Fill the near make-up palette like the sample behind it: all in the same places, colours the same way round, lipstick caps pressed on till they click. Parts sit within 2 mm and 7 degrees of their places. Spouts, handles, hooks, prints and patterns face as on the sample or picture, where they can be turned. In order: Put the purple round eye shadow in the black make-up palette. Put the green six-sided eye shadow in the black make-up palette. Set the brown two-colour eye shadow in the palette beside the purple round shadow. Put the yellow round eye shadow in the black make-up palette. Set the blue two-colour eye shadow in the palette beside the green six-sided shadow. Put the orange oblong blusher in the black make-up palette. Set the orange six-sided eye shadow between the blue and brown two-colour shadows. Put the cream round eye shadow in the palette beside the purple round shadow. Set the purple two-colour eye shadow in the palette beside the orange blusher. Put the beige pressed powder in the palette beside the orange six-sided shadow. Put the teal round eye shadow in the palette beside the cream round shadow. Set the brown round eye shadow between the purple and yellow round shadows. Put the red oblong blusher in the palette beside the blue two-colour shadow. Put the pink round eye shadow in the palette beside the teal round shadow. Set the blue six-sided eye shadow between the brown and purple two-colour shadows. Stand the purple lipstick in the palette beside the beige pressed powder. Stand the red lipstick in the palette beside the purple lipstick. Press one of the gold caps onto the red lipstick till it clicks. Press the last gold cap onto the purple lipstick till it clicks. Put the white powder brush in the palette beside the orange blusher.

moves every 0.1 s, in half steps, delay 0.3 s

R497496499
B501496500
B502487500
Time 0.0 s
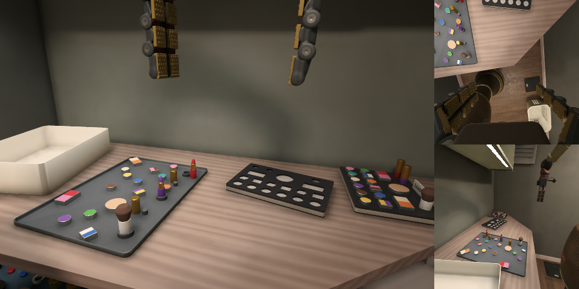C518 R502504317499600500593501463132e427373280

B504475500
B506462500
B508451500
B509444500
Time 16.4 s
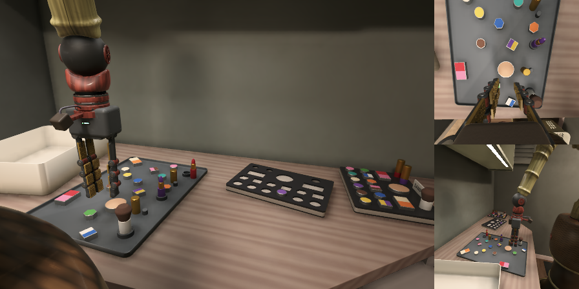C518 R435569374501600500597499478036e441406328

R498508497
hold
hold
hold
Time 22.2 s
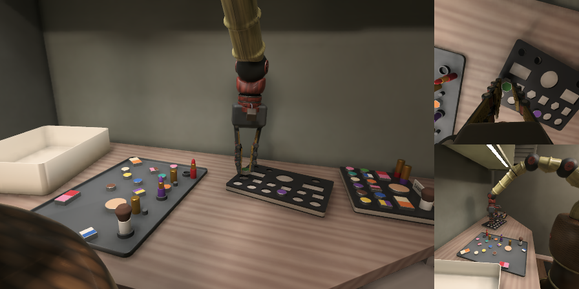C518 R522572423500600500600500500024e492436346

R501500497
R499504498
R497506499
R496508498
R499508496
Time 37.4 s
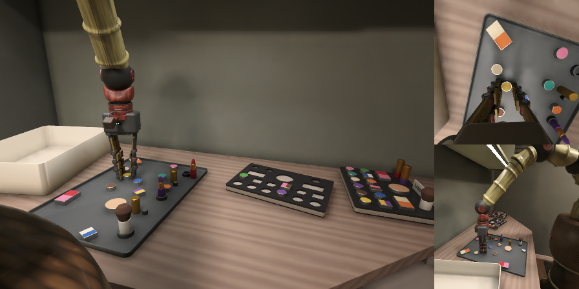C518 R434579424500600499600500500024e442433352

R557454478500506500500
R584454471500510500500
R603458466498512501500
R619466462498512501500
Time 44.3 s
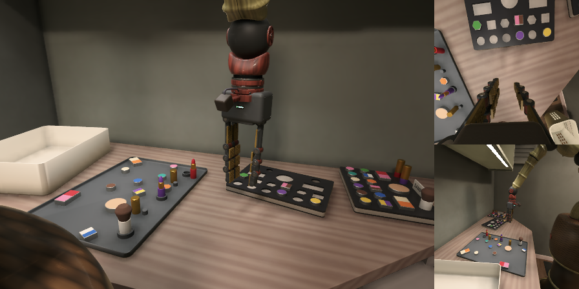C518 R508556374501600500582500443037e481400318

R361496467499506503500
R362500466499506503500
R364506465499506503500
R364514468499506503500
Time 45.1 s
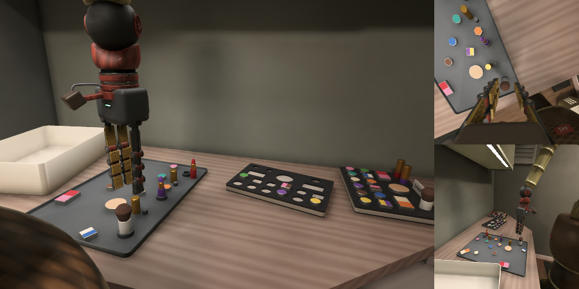C518 R452557360501600500577499436037e450394314

R487558495
R502542499502502503500
R503526498501502502500
hold
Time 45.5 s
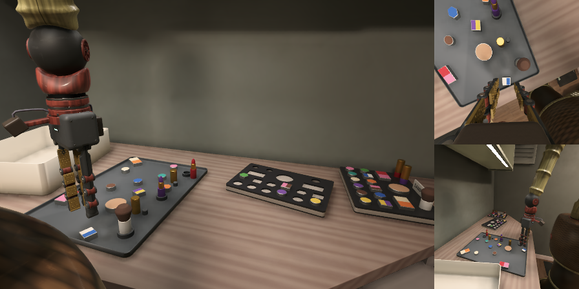C518 R437569356501600500575499434037e443402322

hold
hold
R501498497
hold
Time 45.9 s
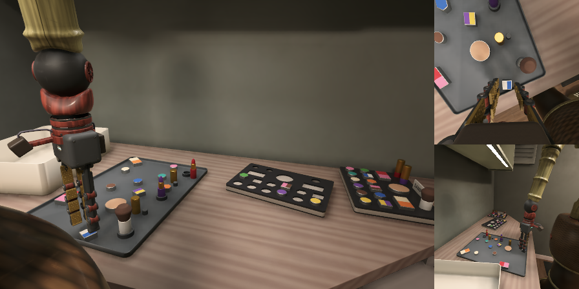C518 R438574356500600500574499433037e443405324

hold
R503498498
R505498497
hold
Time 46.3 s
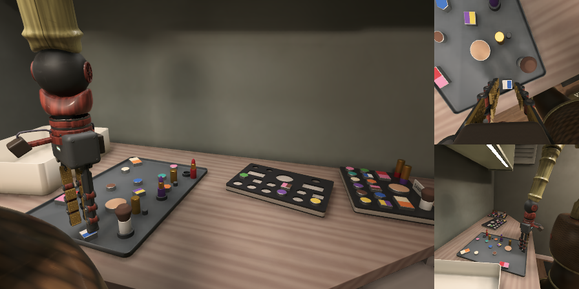C518 R437574356500600500574500433037e443405324

hold
hold
R503508501
R504518502
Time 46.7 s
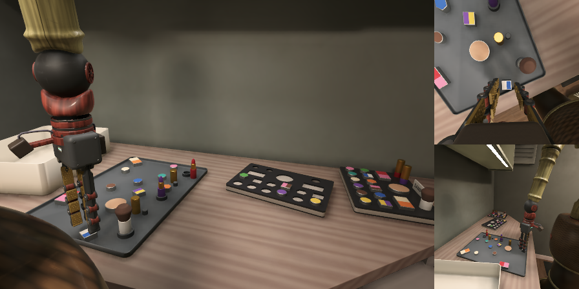C518 R438574356500600500574500433037e443405324

R504520499
R502514499500500500481
R501506497
R501502497
hold
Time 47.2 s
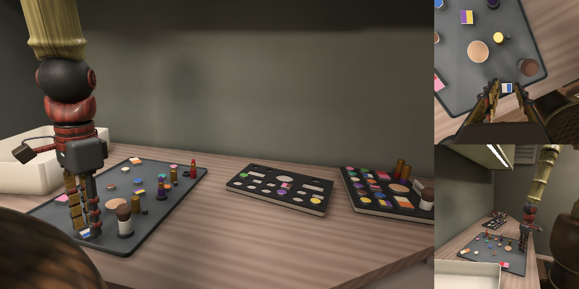C518 R439578357500600500574499433037e443409327

hold
R501496497
Re500496524
Re500496524
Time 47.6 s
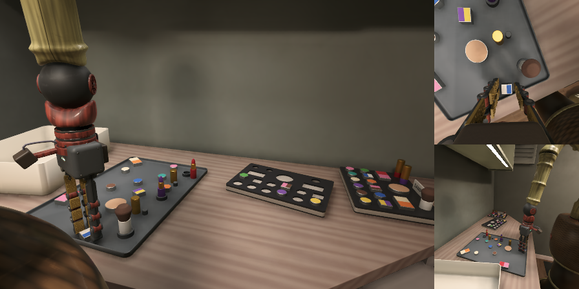C518 R438579357500600500575499433033e443409328

hold
R502498499500500500492
hold
hold
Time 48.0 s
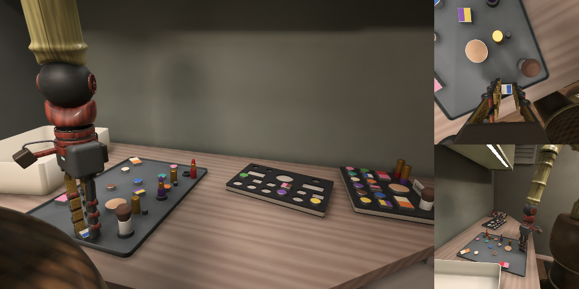C518 R438579357500600500574500433025e443409329

R501484497
R501466497501502502500
R502444499501510502500
R507428500500518500500
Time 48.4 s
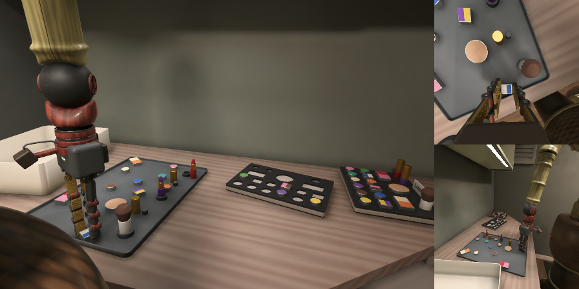C518 R439579357500600499574499433025e443408329

R522412511500524500500
R543408524500528500500
R573420542498532501500
R593440555497534499500
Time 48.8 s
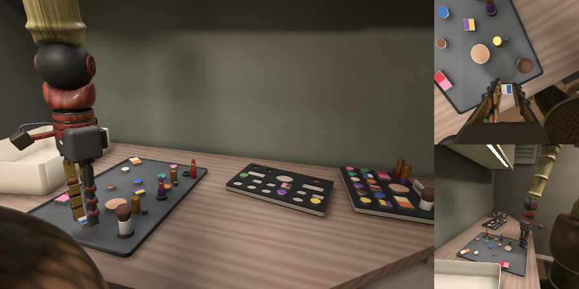C518 R439567357500600500569500427025e445398320

R606462563499536498500
R609478566501538497500
R610490565501540497500
R613498566501542497500
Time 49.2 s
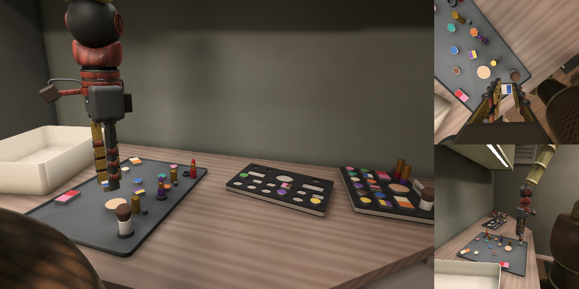C518 R454553367499600500550500414025e456392316

R613506566501544497500
R613512566502544499500
R612518564502542499500
R612522564502542499500
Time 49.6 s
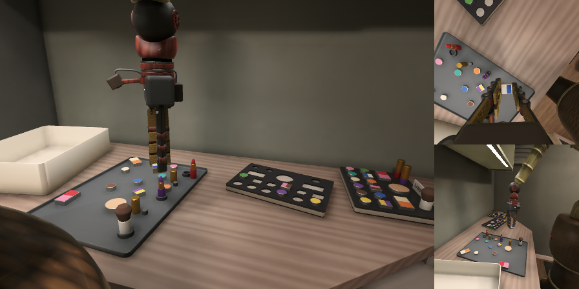C518 R476551381499600499523499403025e468397322

R610526565501542497500
R609530563501540497500
R607534564502538496500
R605538561503536498500
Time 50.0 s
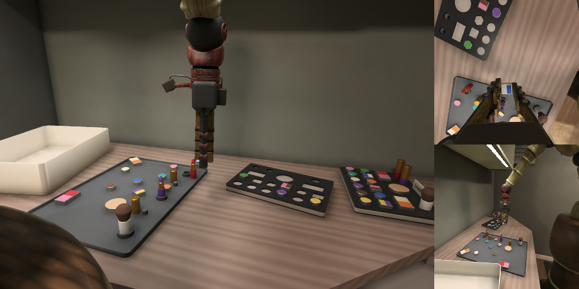C518 R499555395498600499493499400025e480408331

R596542555503534498500
R582542545502530499500
R563538535502526499500
R543534524502522499500
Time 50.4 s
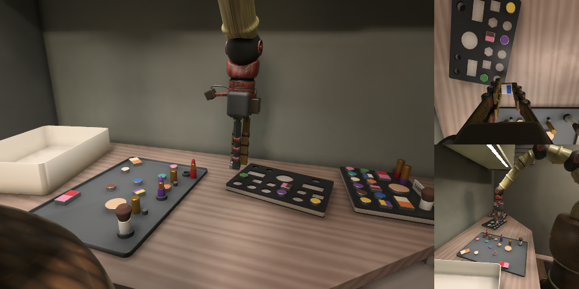C518 R520563409499600499467499406025e492423339

R523526513503514498500
R511518505
hold
hold
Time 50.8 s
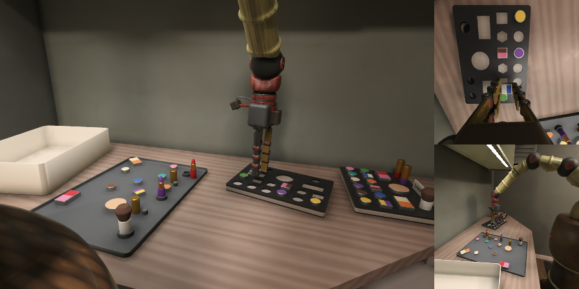C518 R532571416499600499451499413025e497434343

hold
R501498497
hold
R501500497
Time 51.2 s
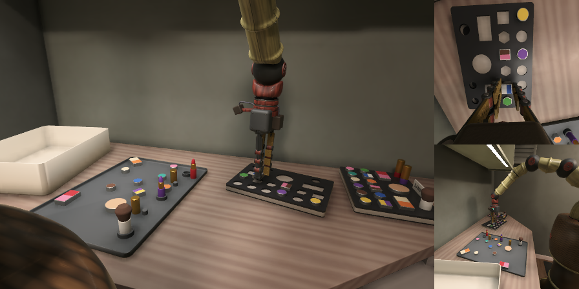C518 R532572417500600500450500413025e498435343

R499504498
R499508498
R499508498
R499506498
